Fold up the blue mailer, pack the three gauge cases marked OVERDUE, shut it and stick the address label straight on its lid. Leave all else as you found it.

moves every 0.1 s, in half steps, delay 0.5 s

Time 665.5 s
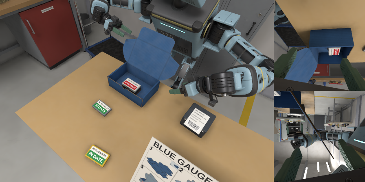C552 R491625455581522446549524584070e445618562 L551639366454573551419489442076e645617370

R530482462512508516500 L512496536522488514500
R522464448520514520482 L512496536520488512500
R504460442520516516500 L512496534520488512500
R486468444518516506476 L512496534520490512500
R472480450518512496500 L512498534514494508500
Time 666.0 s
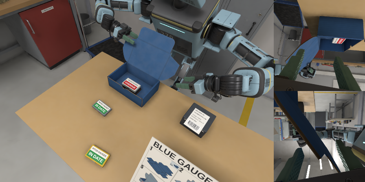C552 R505629443581521445551523583062e441622548 L556637375440556557428492431057e659620375

R468488456518510490483 L514500534
R470494462518508488500e500492470 L514500534500500502500
R478498472514504490500e500494476 L514500534
R486500484508502494500e498498486 L512500528
R492500492504502496500e498500494 L508502520
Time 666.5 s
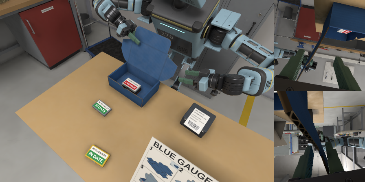C552 R508622430571539441557517580017e438611532 L559636384428537559437499423057e670621382

Re500498498 L504500508
hold
L500500500
hold
hold
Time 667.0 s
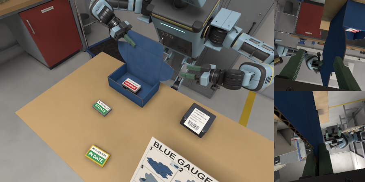C552 R502620421572541443562501579003e438609525 L563636393426534559438500422057e676620387

R498500500500500500500
hold
hold
hold
hold
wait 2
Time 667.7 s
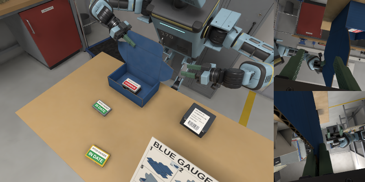C552 R502620421572541443562500579003e438609525 L563636394427534559438500422057e677620388

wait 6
L500500502502500500500
hold
hold
hold
hold
hold
R498500500502502500500 L464500524498500500500
L432498543
L432498515
L450498470500498500500
L460500454
L460500462
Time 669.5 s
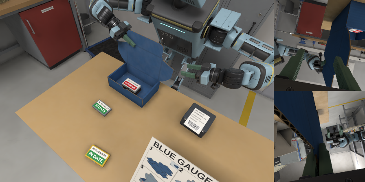C552 R502620421572541444562500579003e438609525 L563636394427533559437500422057e677620388

L452500474e450502472
L444500484
L440500498
L440500514
L444500530
